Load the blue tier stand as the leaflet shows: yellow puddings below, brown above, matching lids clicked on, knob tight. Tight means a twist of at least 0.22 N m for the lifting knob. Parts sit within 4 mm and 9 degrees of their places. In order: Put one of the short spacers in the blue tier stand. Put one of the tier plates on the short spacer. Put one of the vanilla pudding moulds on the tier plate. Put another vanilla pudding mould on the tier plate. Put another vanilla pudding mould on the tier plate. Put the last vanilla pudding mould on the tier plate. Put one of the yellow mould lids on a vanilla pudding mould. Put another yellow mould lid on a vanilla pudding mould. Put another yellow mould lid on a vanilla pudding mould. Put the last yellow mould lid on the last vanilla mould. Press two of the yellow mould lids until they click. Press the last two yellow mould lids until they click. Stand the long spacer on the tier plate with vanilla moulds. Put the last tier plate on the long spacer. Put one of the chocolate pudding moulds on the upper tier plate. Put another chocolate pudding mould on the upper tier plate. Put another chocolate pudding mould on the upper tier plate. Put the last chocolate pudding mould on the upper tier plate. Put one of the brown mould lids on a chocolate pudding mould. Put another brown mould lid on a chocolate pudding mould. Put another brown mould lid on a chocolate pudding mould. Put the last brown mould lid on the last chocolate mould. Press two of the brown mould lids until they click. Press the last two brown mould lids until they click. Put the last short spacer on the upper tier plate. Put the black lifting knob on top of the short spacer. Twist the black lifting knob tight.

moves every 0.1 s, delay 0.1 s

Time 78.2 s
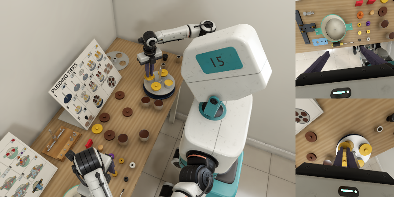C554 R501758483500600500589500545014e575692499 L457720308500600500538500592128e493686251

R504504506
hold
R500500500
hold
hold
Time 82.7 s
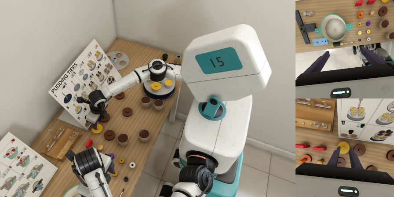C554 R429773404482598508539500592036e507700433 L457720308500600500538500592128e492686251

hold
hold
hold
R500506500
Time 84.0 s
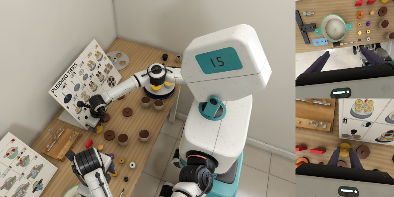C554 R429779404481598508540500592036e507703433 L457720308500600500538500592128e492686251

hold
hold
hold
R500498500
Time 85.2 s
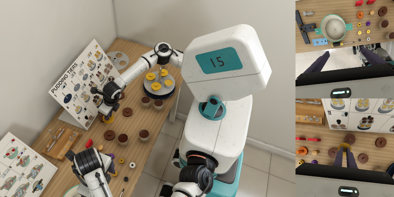C554 R450762413481598510548500588014e517689459 L457720308500600500538500592128e492686251

R548494521500506499500
R547495523500505499500
R546495525500505498500e529490532
R546496525500505498500
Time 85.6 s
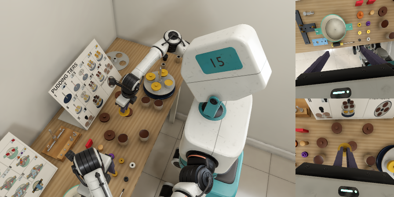C554 R471759423482598511555501583014e529685475 L457720308500600500538500592128e492686251

R545495527500505499500
R543495529500505499500
R542495531500505499500
R541496532500505498500
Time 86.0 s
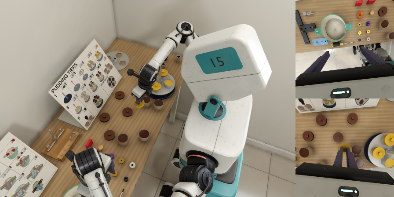C554 R490757436482598512561501579014e546684488 L457720308500600500538500592128e492686251

R539495534500504499500
R538495535500504499500
R537495536500506499500e554504517
R536496537501507499500
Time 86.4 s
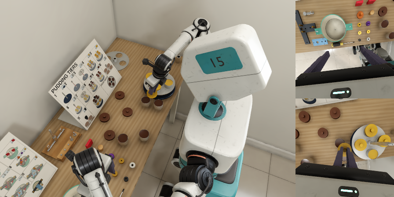C554 R507754451483598513567501575014e569686497 L457720308500600500538500592128e492686251

R536498538501507499500
R536500539500507499500
R534503536500505499500
R529508531
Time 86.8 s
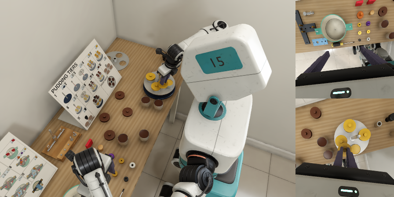C554 R523754467485598514573501568014e595694500 L457720308500600500538500592128e492686251

R520512522501502499500
R510512511
R504508504
hold
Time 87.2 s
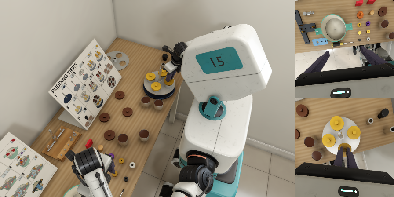C554 R528759473486598515574500567014e604699498 L457720308500600500538500592128e492686251

hold
hold
R499504500
R499507500
R499508500
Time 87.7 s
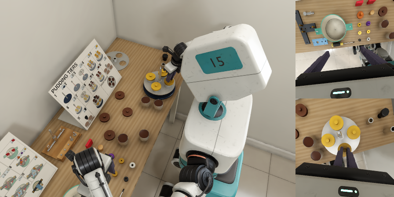C554 R528760474486598515574500567014e604699498 L457720308500600500538500592128e492686251

R500506500
R500503500
hold
hold
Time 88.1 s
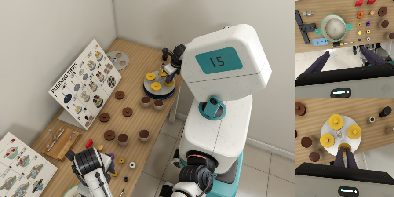C554 R528762474486598515574500567014e604699498 L457720308500600500538500592128e492686251

R500500500500500500519
hold
hold
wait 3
R500498500
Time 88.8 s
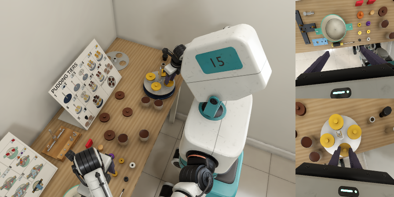C554 R528762474486598515574500567033e604699498 L457720308500600500538500592128e492686251

R500489500
R499477501500500500540
R497465501500500500540
R495458502500500500540
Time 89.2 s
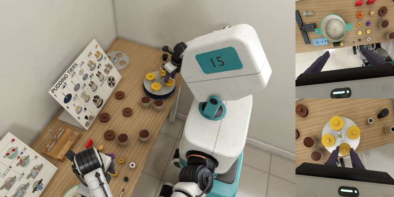C554 R528755474486598515574500567064e603698498 L457720308500600500538500592128e492686251

R493461503500499499532
R492470504499498498500
R491482504498492497500
R491491503496486495500e488490500
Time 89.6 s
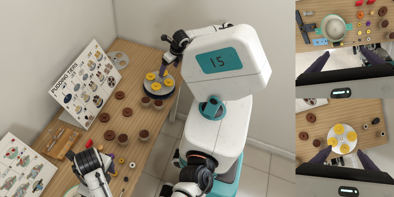C554 R525740475487598514572500569105e598693499 L457720308500600500538500592128e492686251

R491497503495484493500
R490501504496484494500
R490506504496484494500
R491509503496485494500
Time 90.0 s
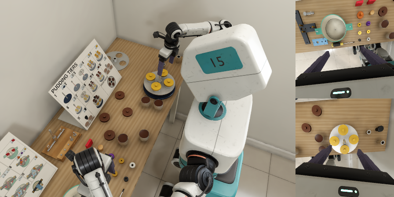C554 R521739477494600505553499585105e592690499 L457720308500600500538500592128e492686251

R491515504497489496500
R491521504498494498500
R493531504
R494537503500499500500
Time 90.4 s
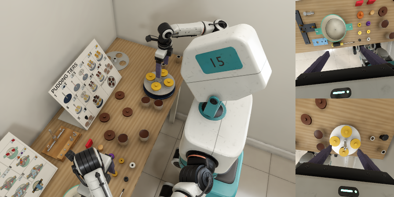C554 R517747478500600499540501592105e588692500 L457720308500600500538500592128e492686251

R497531502
R499521501
R500510500
hold
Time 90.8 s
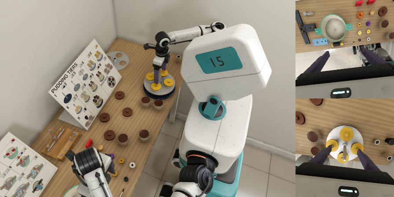C554 R515759479500600499540500592105e588695500 L457720308500600500538500592128e492686251

R500500500
hold
hold
R500503500501500500500
R500506500501499500500
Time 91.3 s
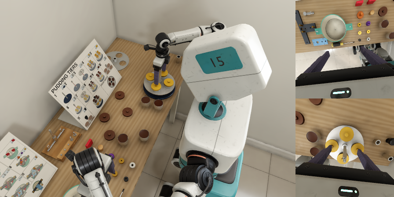C554 R515759479500600500540500592105e588695500 L457720308500600500538500592128e492686251

R500508500
R500508500
R500510500
R500513501e500500500
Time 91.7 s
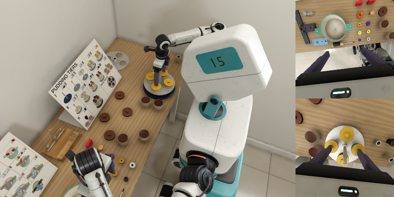C554 R515761479499600501539500592105e588695500 L457720308500600500538500592128e492686251

R500516501e500500500
R500519501
hold
R500519500
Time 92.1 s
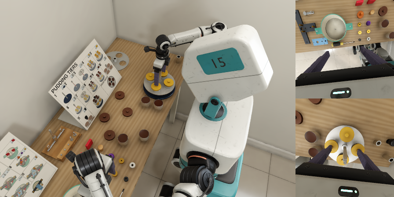C554 R515761479499600501539500592105e588694500 L457720307500600500538500592128e493686251

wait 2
R500512501
R500506501
R500499500
R500492500500503500500
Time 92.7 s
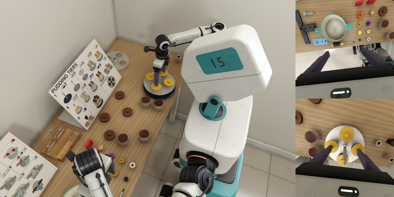C554 R515761479500600500539500592105e587695500 L457720308500600500538500592128e492686251

R499491500500521500500
R499496500500541500500
R500500500500550500500
R500500501500551500500e501498500
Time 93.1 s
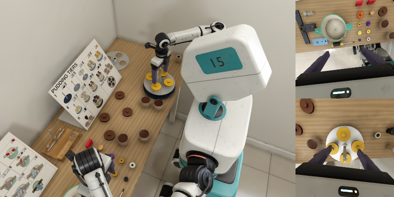C554 R515759479500600500573500568105e587694500 L457720308500600500538500592128e492686251

R500500500500551500500
R500500500500551500500
R501501500500551500500
R500501500500547500500e499497499
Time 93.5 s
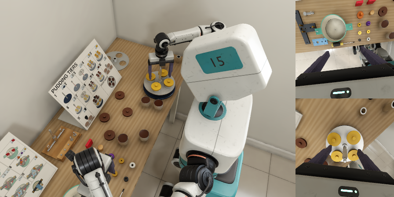C554 R515759479500600500600500496105e587694500 L457720308500600500538500592128e492686251

R500503500500529500500
R500505500500510500500
R500508500
R500509500
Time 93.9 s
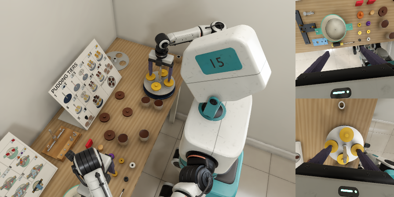C554 R515760479500600500592500461105e587694500 L457720308500600500538500592128e492686251

R500509499
R500513500
R501518500
R501521500
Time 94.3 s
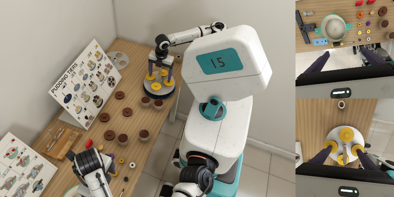C554 R515761479500600500592500461105e587694500 L457720308500600500538500592128e492686251

R501522500
R500520500
R500514500
R500506500
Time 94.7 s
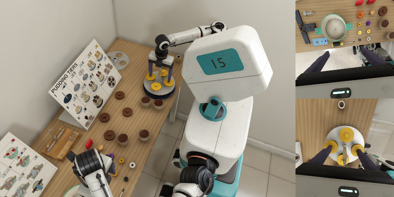C554 R515761479500600500592500461105e587694500 L457720307500600500538500592128e492687251

R500499500
R500492500
R500491499
hold
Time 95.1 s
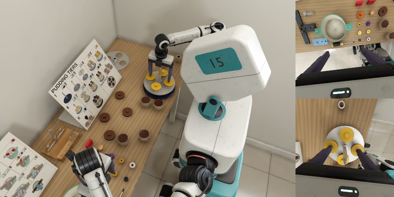C554 R515759479500600500592500461105e587694500 L457720308500600500538500592128e492687251

hold
hold
R504495507501498500500
R509490515502496500500
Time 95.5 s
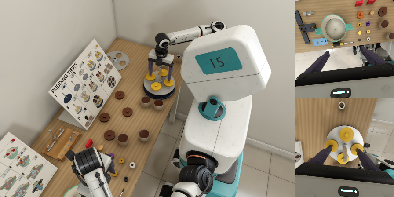C554 R516758480501600500593500462105e588694500 L457720308500600500538500592128e492686251

R515491523502495500500
R518496529502495500500
R516500527503493500500
R514501523505490500460
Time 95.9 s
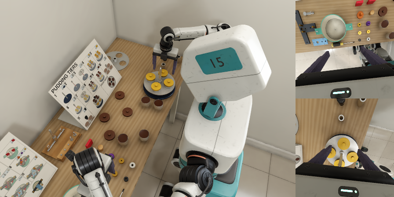C554 R522755490500600503595501469105e595696500 L457720308500600500538500592128e492686251

R513502522506487500460
R513503522506485500460
R513503523507485500460
R513503524507485500474
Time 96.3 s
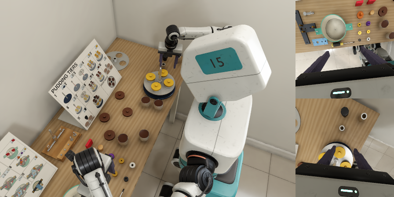C554 R529757501497599513600504492065e605700498 L457720308500600500538500592128e492686251

R514504525507485500500
R515505526507485500500
R515505525506485500500
R514504524506484500500
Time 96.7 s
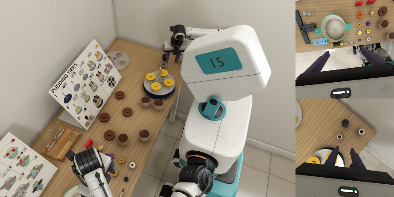C554 R535758512493597521599503516047e614703495 L457720308500600500538500592128e492686251

R512504523507484500500
R512504521507485500500
R512505521506488500500e517509490
R513505522504491500500e514511491
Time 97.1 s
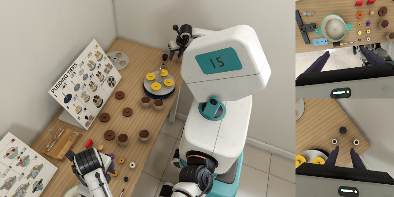C554 R541760522487595528592501538047e623707490 L457720308500600500538500592128e492686251

R515508526503494500500e512507492
R517511528502497500500
R514511522501498500500
R509509513501498501500
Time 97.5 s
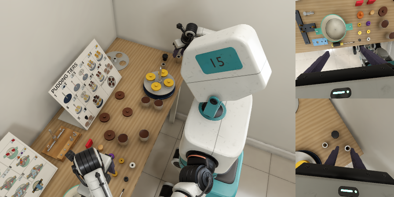C554 R547765533485594530590500544047e627709487 L457720308500600500538500592128e492686251

R504505505
hold
hold
R499507501
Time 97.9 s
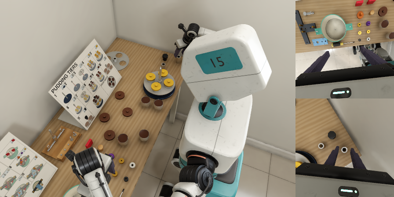C554 R548766535484594530589500545047e629709486 L457720308500600500538500592128e492686251

R499513501
R499516501
R499516500
R500513500
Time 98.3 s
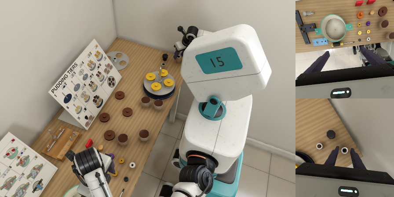C554 R548772535484594530589500545047e628709487 L457720308500600500538500592128e492686251

R500509499
R500504500
R500501500
hold
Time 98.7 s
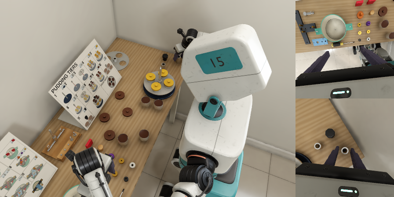C554 R548775535484594530589500545047e628708487 L457720308500600500538500592128e492686251

R500500500500500500460
R500500500500500500460
R500500500500500500460
R500500500500500500460
R500500500500500500474
hold
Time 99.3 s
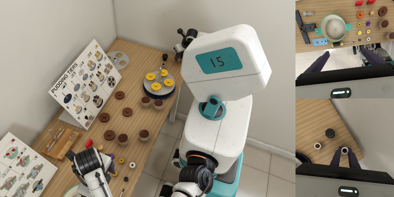C554 R548775535484594530589500545026e628708487 L457720308500600500538500592128e492686251

R500499499
R498491496
R495481492e498502501
R490473484e495502503
R485469476500499500500e490498506
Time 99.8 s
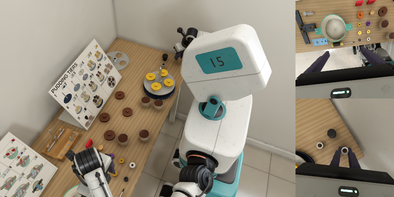C554 R547771533484594531589500545026e628709487 L457720308500600500538500592128e492686251

R482467471e488496508
R481468468500499500500
R480469466499498499500
R479470466499497500500
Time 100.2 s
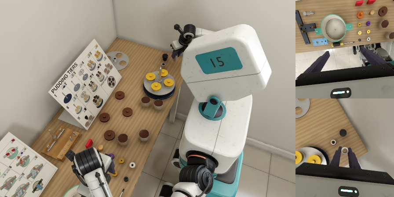C554 R539755519484594531589500547026e621706491 L457720308500600500538500592128e492686251

R479470466500498500500
R480470466500498500500
R479471466
R479471466499498500500
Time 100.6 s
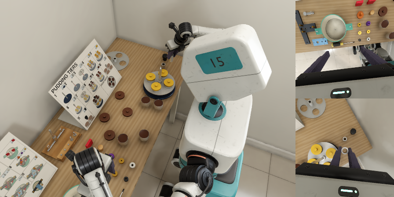C554 R530742504483594530587500549026e610700496 L457720308500600500538500592128e492686251

R479472465499497500500
R479474465e466474505
R479478466500498500500
R481483469
